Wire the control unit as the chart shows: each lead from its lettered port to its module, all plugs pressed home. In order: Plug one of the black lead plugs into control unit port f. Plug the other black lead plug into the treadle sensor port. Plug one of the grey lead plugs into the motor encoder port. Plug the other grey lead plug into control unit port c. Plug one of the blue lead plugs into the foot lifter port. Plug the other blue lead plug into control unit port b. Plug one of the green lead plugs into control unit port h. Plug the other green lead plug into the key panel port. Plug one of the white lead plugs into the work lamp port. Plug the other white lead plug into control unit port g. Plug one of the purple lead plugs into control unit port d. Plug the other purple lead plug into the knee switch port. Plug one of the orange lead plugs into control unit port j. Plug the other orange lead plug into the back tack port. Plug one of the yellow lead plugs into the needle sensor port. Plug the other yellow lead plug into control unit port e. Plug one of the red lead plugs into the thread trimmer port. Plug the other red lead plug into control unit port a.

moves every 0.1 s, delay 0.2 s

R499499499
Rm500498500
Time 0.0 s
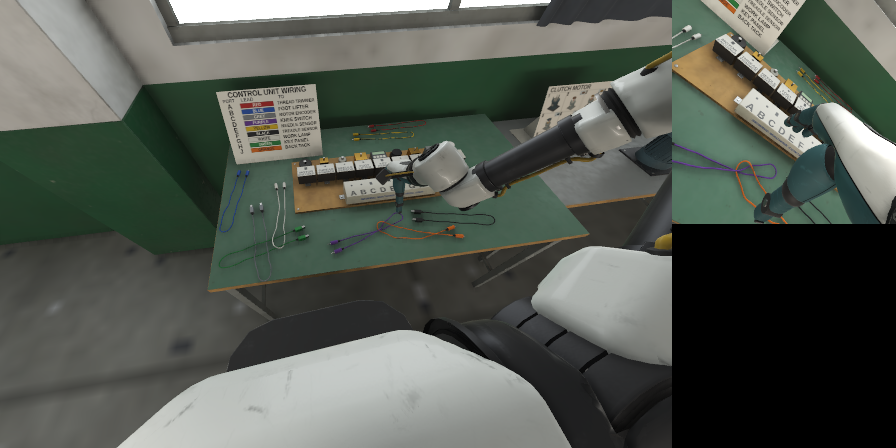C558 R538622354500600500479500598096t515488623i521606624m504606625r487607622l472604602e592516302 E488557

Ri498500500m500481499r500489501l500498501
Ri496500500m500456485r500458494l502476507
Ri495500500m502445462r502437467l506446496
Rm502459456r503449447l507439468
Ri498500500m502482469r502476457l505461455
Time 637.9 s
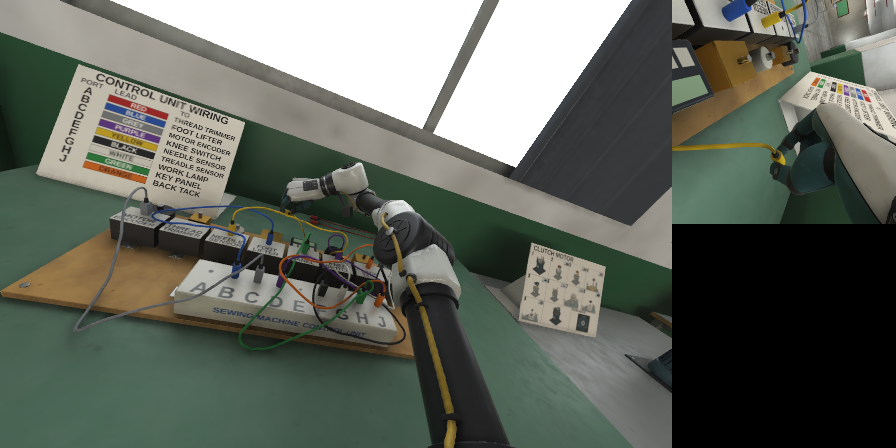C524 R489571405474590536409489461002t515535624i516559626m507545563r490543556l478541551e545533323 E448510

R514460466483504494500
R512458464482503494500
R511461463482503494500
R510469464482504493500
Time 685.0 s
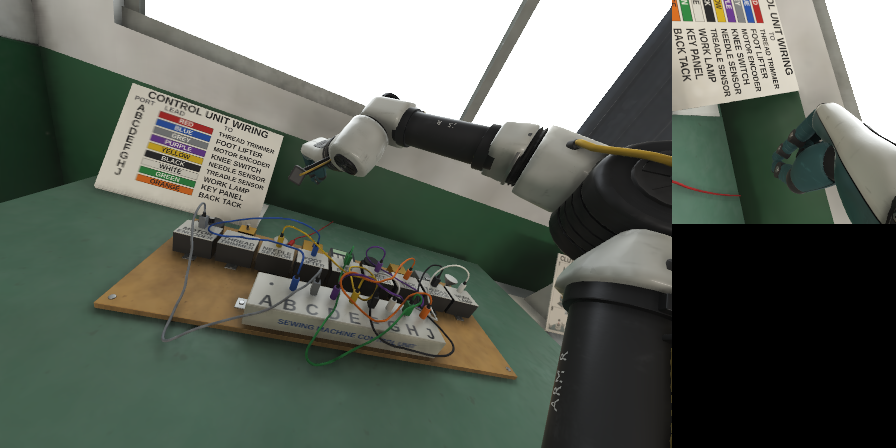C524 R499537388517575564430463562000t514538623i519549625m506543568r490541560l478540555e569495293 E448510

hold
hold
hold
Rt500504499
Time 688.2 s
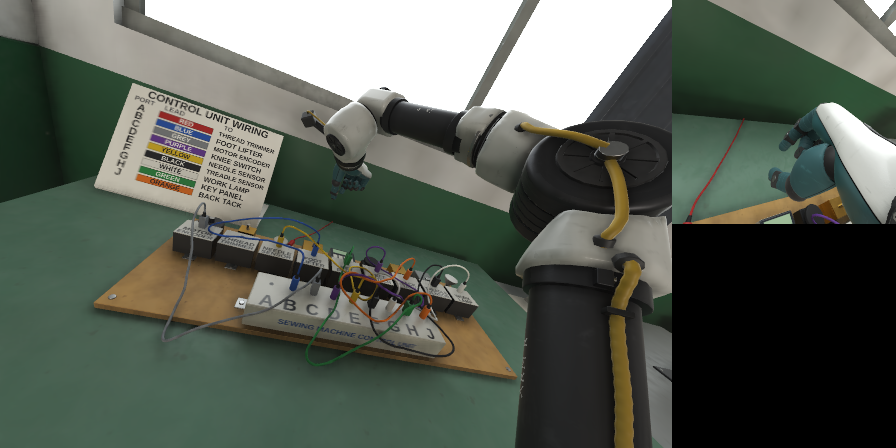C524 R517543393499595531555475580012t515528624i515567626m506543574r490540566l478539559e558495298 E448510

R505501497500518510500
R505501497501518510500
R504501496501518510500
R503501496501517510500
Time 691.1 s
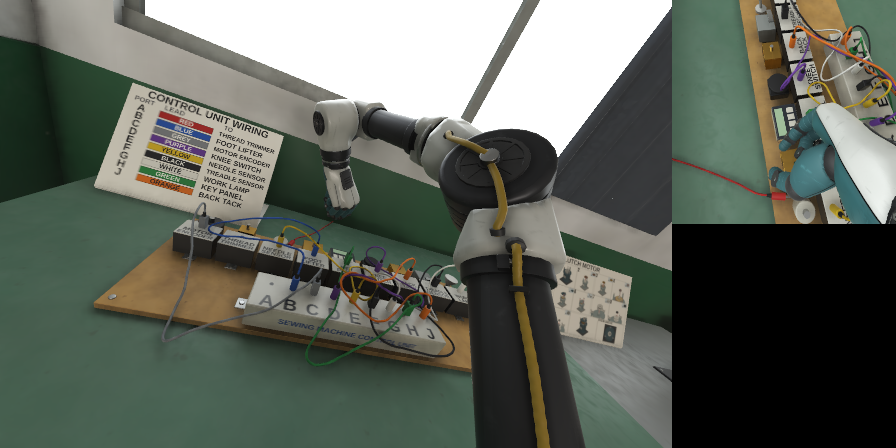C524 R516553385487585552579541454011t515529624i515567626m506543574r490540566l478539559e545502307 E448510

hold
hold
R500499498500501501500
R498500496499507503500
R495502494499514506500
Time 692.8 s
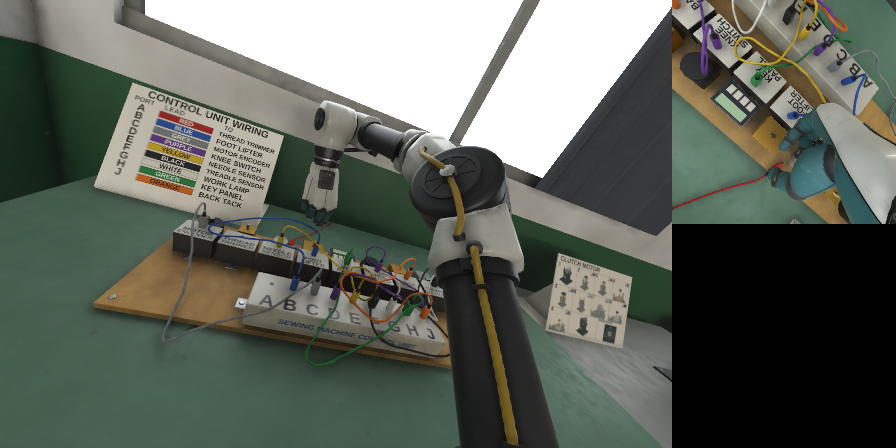C524 R507558381500586551515551415011t515529624i515567626m506543574r490540566l478539559e542509312 E448510

R493501497497519507500
R494501497497519506500
R494501498497519506500
R495500499497519506500
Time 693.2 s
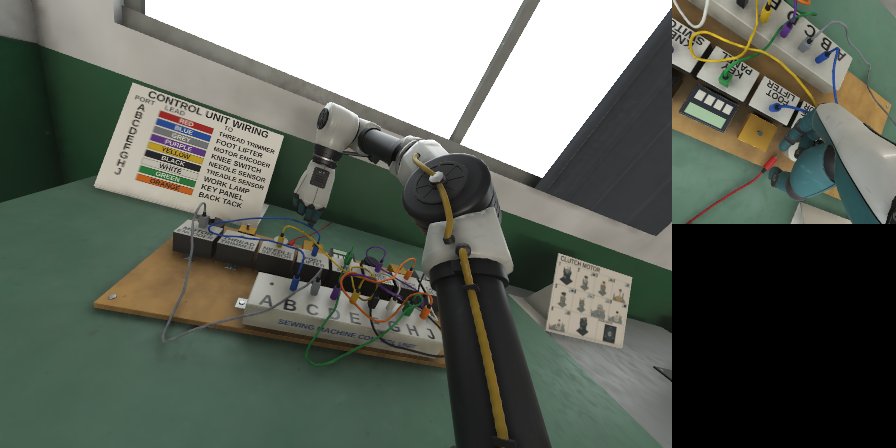C524 R505559380504588547488547413011t515529624i515567626m506543574r490540566l478539559e541511314 E448510

R495500499496519505500
R495500500496519505500
R495500500496519505500
R496500500496519505500
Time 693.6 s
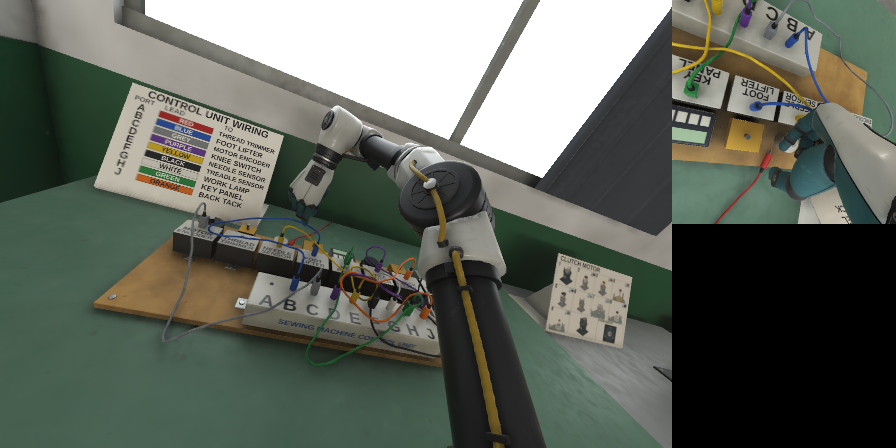C524 R502560380510591540461541417011t515529624i515567626m506543574r490540566l478539559e541514315 E448510

R497500501496519505500
R497500501496519505500
R497500501496519504500
R497500502496519504500
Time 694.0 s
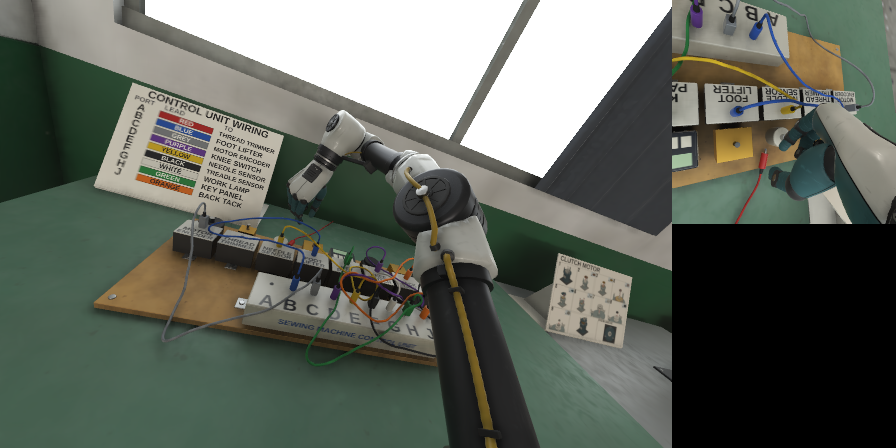C524 R501561381514594531435532431011t515529624i515567626m506543574r490540566l478539559e542517317 E448510

R498500502495519504500
R498500503495519504500
R498500503495519504500
R498500503495518504500
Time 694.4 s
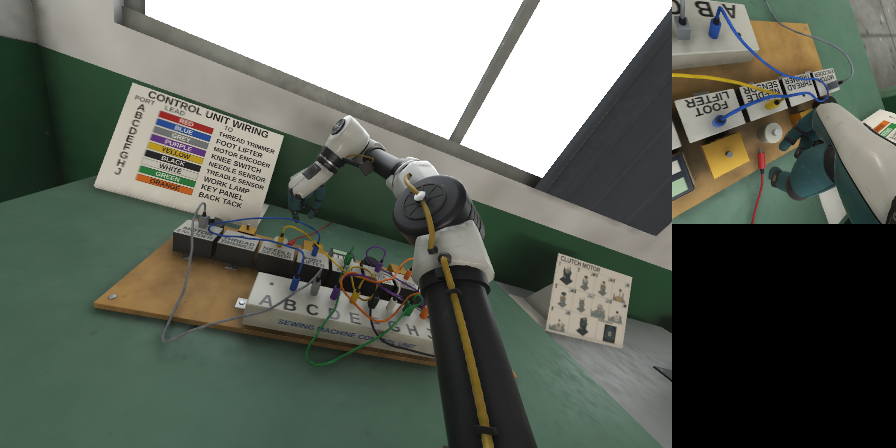C524 R500562383515597520417524449011t515529624i515567626m506543574r490540566l478539559e543519318 E448510

R498501504494518505500
R499501504494519505500
R499501505494519504500
R499501504494518504500
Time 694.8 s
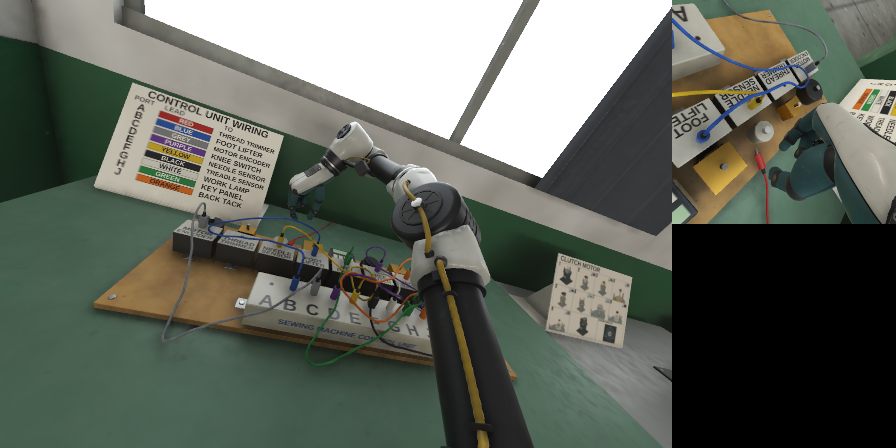C524 R499563385513599509407516468011t515529624i515567626m506543574r490540566l478539559e544522319 E448510

R499503505494518504500
R500504505493519505500
R501505506493519505500
R501506507493518505500
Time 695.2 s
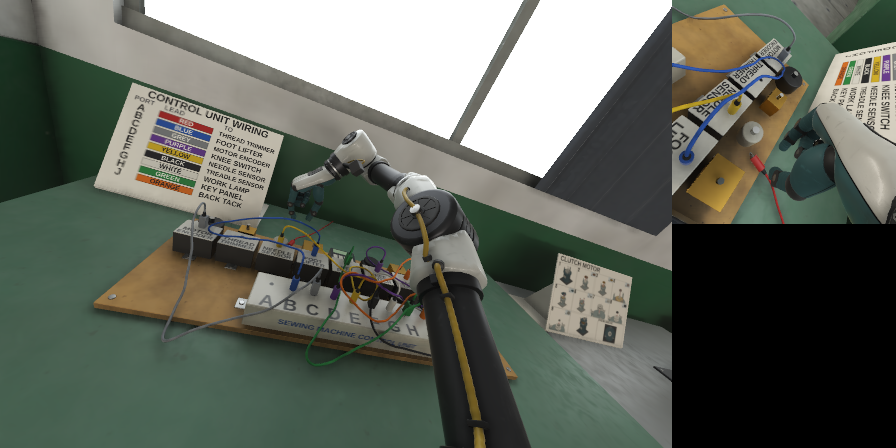C524 R498564387509600498401509492011t515529624i515567626m506543574r490540566l478539559e546524320 E448510

R501509507493518504500
R501512507494517504500
R501516506494515504500
R501518504495512503500
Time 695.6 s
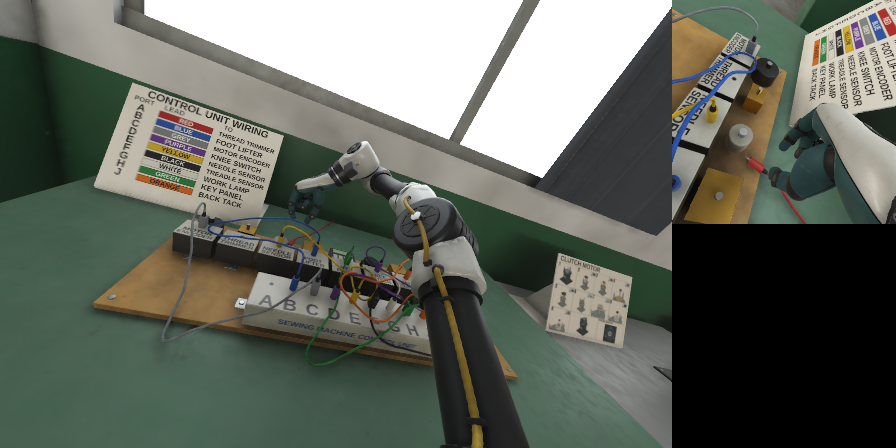C524 R498568390500599486402503518011t515529624i515567626m506543574r490540566l478539559e549527321 E448510

R501520502497509502500
R500517499499505501500
R500510498
R500503497
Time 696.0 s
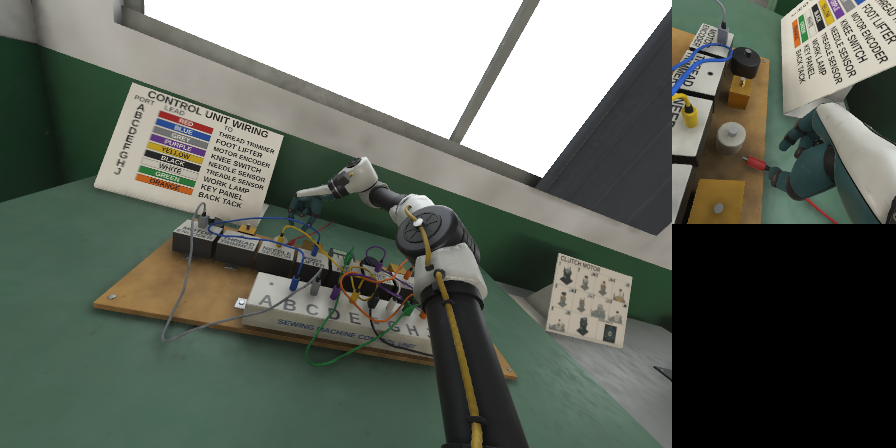C524 R498576392494598480405500532011t515529624i515567626m506543574r490540566l478539559e552528321 E448510

hold
hold
hold
R500502495500498501500t501502500i501497499m500500499
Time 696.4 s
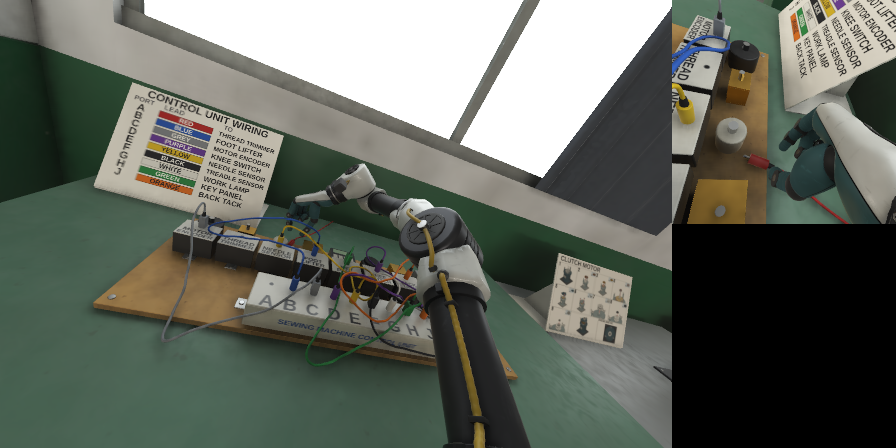C524 R498578392493598480406500533011t515529624i515567626m506543574r490540566l478539559e552529321 E448510

R498506491501496502500t500498500i500501500m500501500
R498509489501495503500t501502500i501497500m500500499r500500499
R498510490501496502500t501506499i501493499m500500497r500500497l501500497
R499511493t501509498i501491498
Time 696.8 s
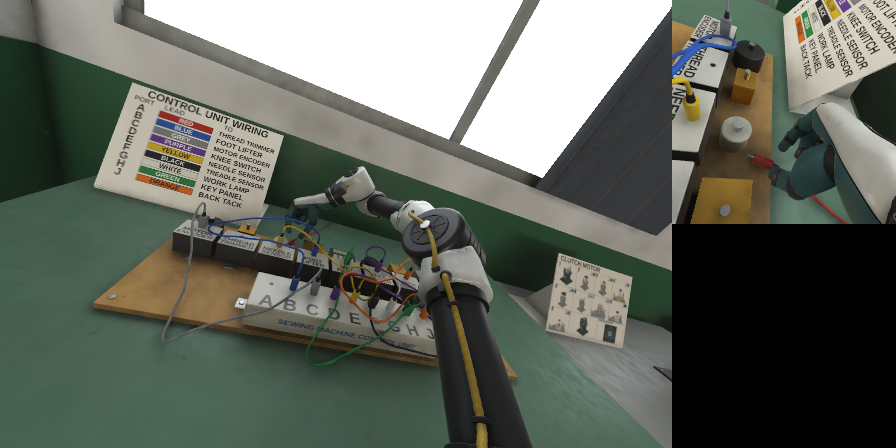C524 R497581390492598481404498529011t515529624i515567626m506544574r490540566l478539559e554528321 E448510

R500510496500499501500t500497501i499504501m500500501r500500501l500500501
R500508497l500500502
R500505498i499507501
Rl500500501
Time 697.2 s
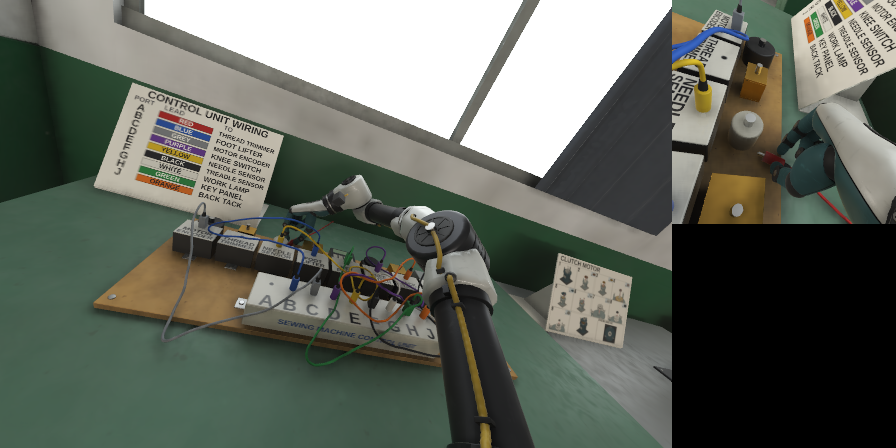C524 R497586389491598481404496527009t515531624i515566626m506543573r490540565l479539559e555529321 E448510

hold
Rt499498500
hold
Rt499497500
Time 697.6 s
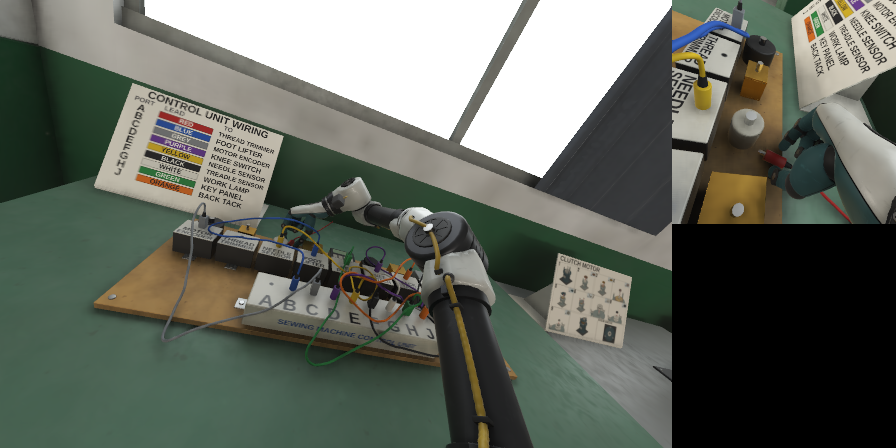C524 R496586389491598481404496527011t516530624i515567626m506543574r490540566l479539560e555530322 E448510

hold
R501500497t500502500i500497500
R502501497
hold
Rt500502500i500497500
Rt499502501i500497500
